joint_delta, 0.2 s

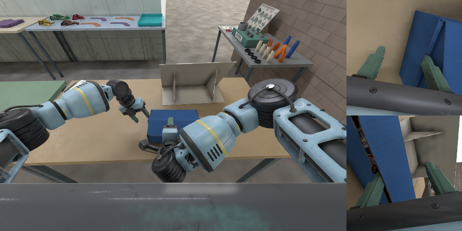R joints 93 4 -118 119 15 -107 33, 411 8 996, 91 -1 -41, 41 1 91, 70. L joints 78 31 -83 70 91 -69 34, 544 160 900, 0 -34 -94, -1 -94 34, 64. Torso joints 512. Base. Head 0 49. Camera 98 0 1434, 66 0 -75, 0 -100 0

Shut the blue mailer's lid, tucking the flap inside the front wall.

R534517537513530509472500 L499495494496494499503499 B500500500 E500500
